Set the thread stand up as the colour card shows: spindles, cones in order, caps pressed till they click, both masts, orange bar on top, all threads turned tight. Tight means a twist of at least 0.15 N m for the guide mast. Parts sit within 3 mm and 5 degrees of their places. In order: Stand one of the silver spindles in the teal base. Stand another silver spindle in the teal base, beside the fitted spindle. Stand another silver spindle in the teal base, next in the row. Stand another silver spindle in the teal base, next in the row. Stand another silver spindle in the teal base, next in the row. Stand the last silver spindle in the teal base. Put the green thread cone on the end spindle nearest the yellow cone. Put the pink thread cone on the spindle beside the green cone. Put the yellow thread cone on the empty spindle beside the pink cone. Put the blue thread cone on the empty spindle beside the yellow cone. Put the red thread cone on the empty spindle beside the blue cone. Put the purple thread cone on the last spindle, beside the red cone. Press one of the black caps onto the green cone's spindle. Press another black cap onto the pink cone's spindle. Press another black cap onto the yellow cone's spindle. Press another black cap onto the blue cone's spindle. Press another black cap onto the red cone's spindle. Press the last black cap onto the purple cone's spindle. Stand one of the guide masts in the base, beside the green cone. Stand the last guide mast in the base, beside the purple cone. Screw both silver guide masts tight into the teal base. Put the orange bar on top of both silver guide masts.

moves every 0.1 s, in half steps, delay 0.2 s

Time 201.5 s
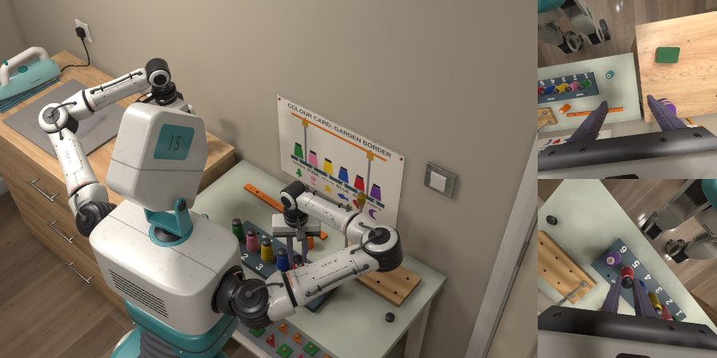C545 R497860529500600500400500503024e545779472 L413810607506600507426500567090e340763580

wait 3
R500502500
R500504500
R502506501
R502506501
R500506500
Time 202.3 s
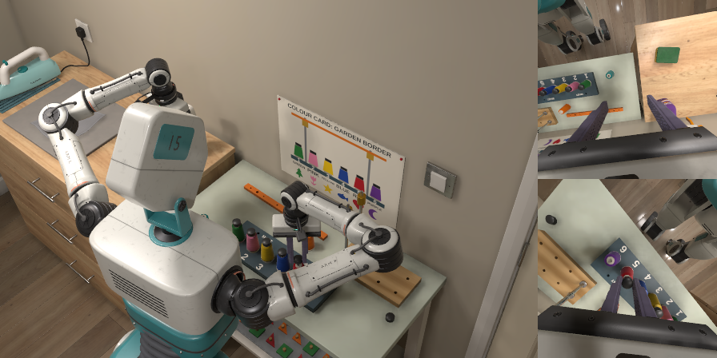C545 R498860529500600500400500503024e545779472 L413810607506600507426500567090e340763580

R500506500
R500506500
R500506500
R501506498
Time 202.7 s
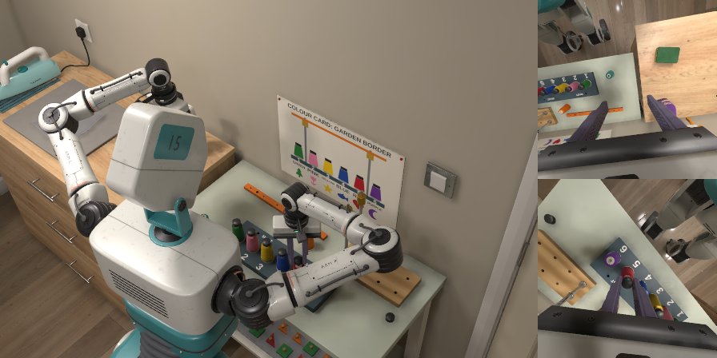C545 R498862529500600500400500503024e545780473 L413810607506600507426500567090e340763580

R501506498
R500506500
R500506500
R500506500
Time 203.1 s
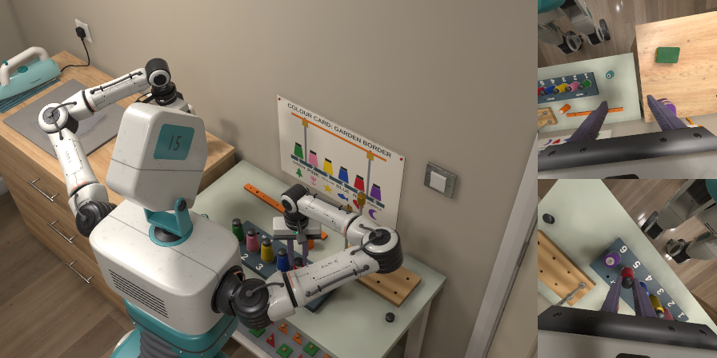C545 R498863529500600500400500503024e545781473 L413810607506600507426500567090e340763580

hold
hold
hold
R500506500
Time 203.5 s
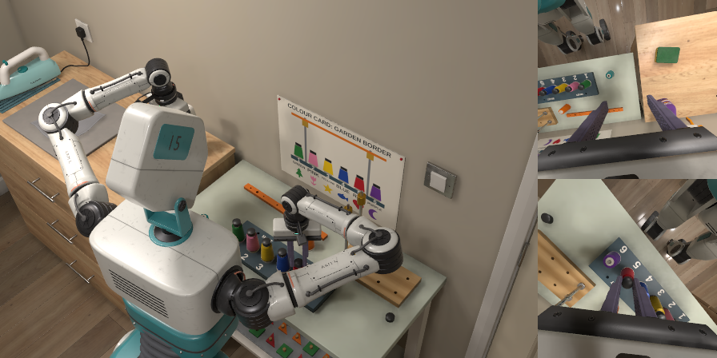C545 R498864529500600500400500503024e545781473 L413810607506600507426500567090e340763580

R500512500
R500518500
R500524500
R500524500
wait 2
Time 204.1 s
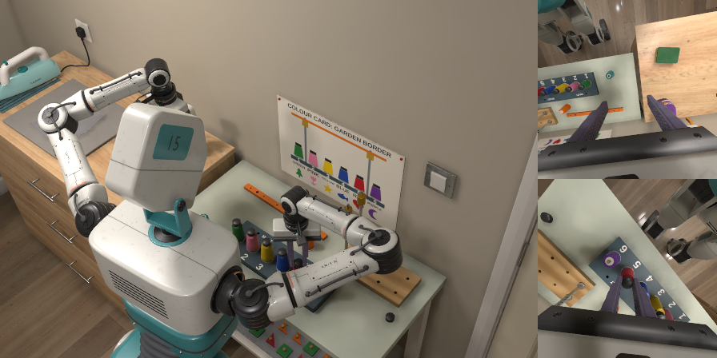C545 R498865529500600500400500503025e545782473 L413810607506600507426500567090e340763580

hold
R502502501500500500500
hold
hold
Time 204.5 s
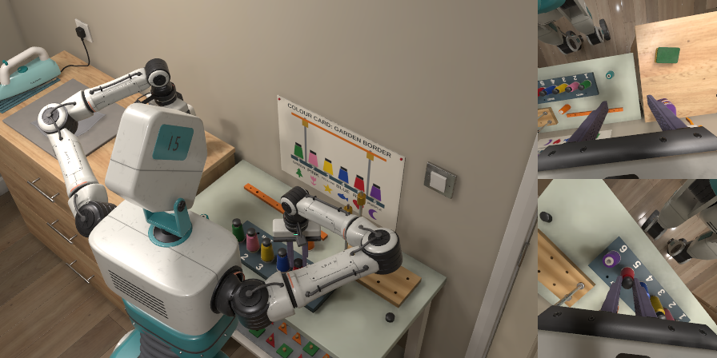C545 R498865530500600500400500503024e545782473 L413810607506600507426500567090e340763580

hold
R500500500500500500500
hold
hold
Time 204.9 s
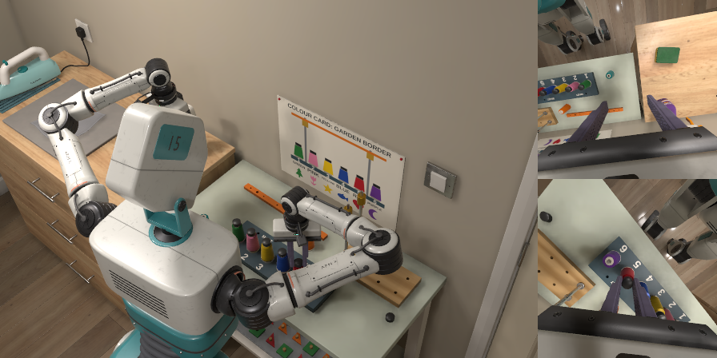C545 R498865530500600500400500502024e545782473 L413810607506600507426500567090e340763580

hold
R500500500500500500511
hold
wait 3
R500494500
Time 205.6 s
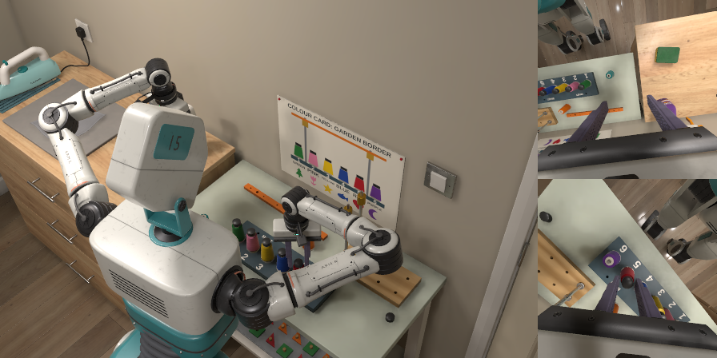C545 R498865530500600500400500502035e545782473 L413810607506600507426500567090e340763580

R501486498
R504472495
R512458492500502500508
R534464481498506499500
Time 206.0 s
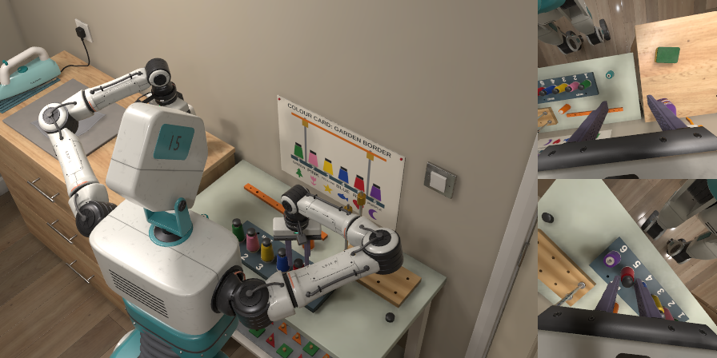C545 R498863529500600500400500502035e545781473 L413810607506600507426500567090e340763580

R562484469498510499500
R581504460499514502500
R590514455500514500500
R591518453500514500500e508514412
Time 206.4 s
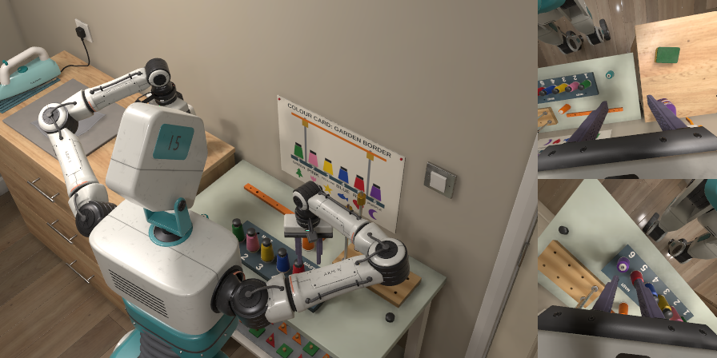C545 R508857524500600500400500508043e547780463 L413811607506600507426500567090e340763580

R591518453500514500500
R592518455499514497500
R592520453499516497500
R590518455500516500500
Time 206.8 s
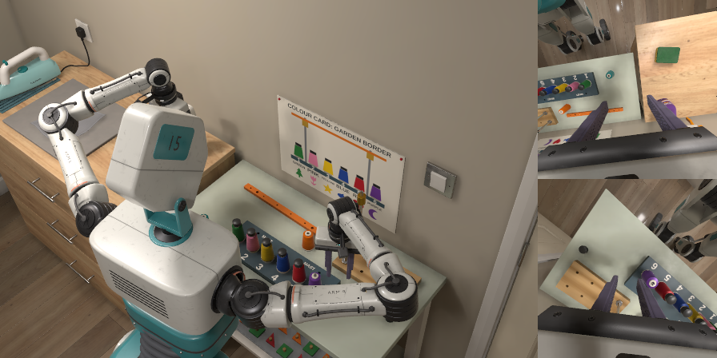C545 R528861514499600500402499519043e549784444 L413811607506600507426500567090e340764580

R590518455500514500500
R589520456499514497500
R584522459499514497500
R566524466498510499500
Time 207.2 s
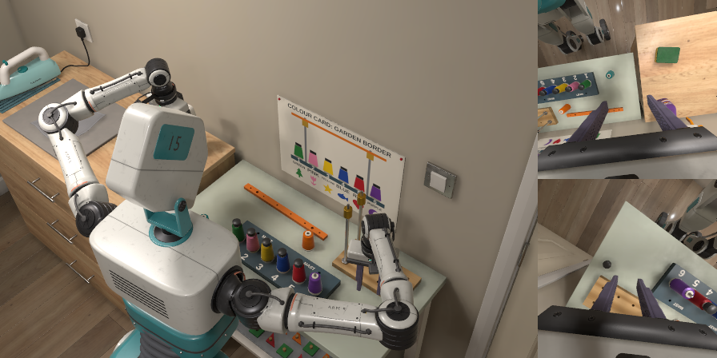C545 R548865503499600500405499530043e547788430 L413810607506600507426500567090e340763580

R543526479500506500500
R522520489501504498500
hold
hold
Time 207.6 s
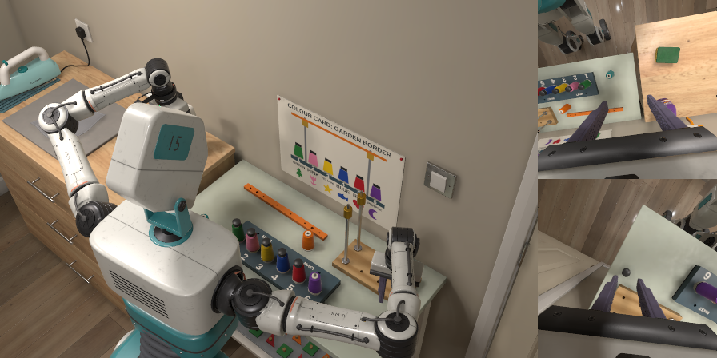C545 R561870497499600500407499537043e546791424 L413810607506600507426500567090e340763580

hold
hold
R500520500
R500542500e501500509
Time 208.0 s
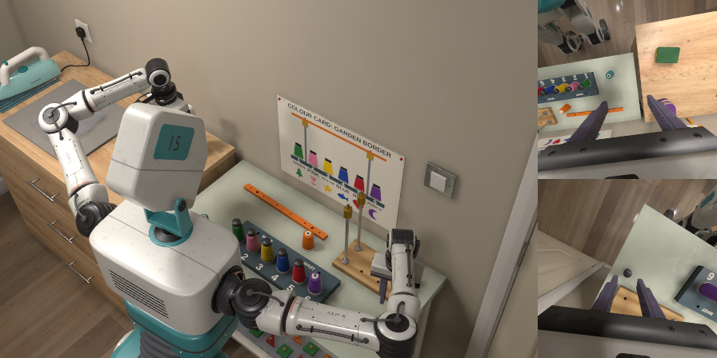C545 R561871497500600500407500537043e546791424 L413810607506600507426500567090e340763580

R498564499e505502515
R499572502
R498560499
R500540500
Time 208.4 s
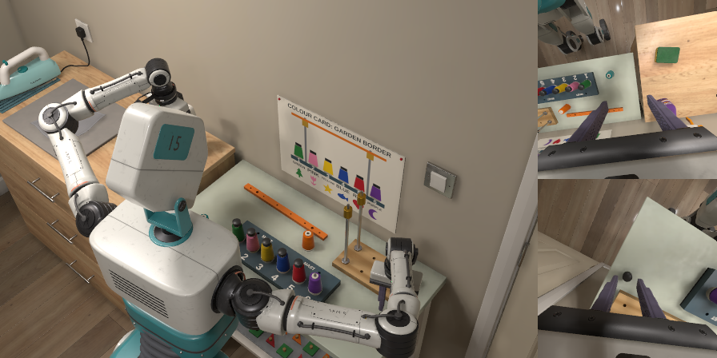C545 R561881497500600500407500537043e546791426 L413810607506600507426500567090e340763580

R500518500 L500500500
hold
R500500500
R500500500500500500460
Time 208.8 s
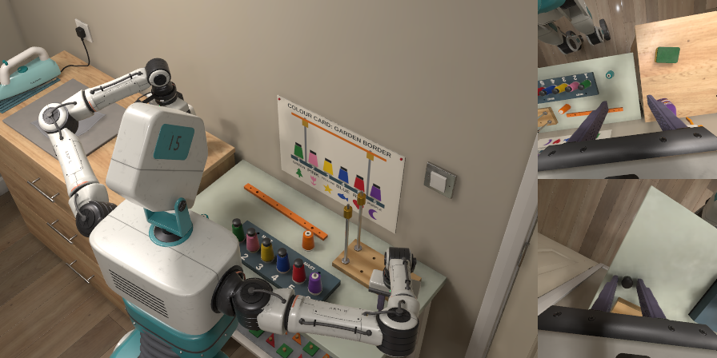C545 R561889497500600500407500537043e547793428 L413810607506600507426500567090e340763580

R500500500500500500460
R500500500500500500460
hold
R500500500500500500475
hold
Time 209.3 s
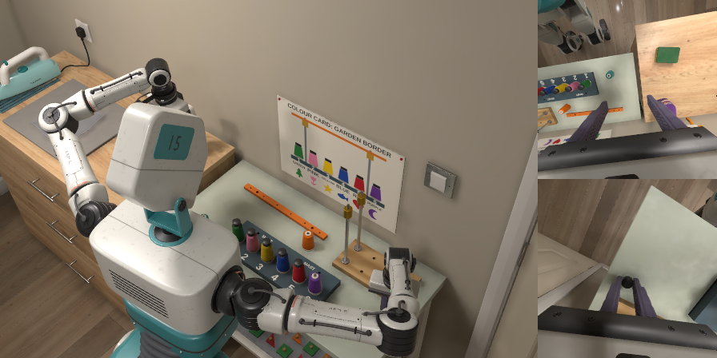C545 R561889497500600500407500537024e547793428 L413810607506600507426500567090e340763580

R500496500
R500482500
R497466501
R485444505
R471430512
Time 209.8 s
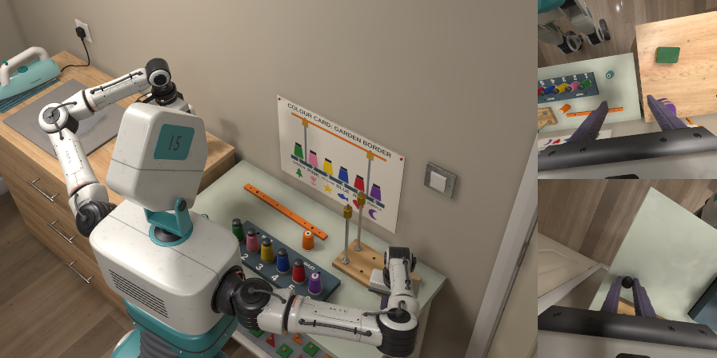C545 R561887497500600500407500537024e547793428 L413810607506600507426500567090e340763580

R450430521
R435440527
R424452534
R418462536e508480538
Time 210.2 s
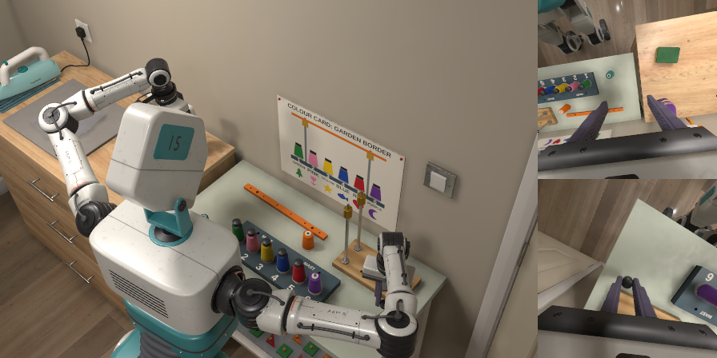C545 R554873499500600501407500537024e546791426 L413810607506600507426500567090e340763580

R416470537e508478549
R414476536e507478551
R414476536
R414476536
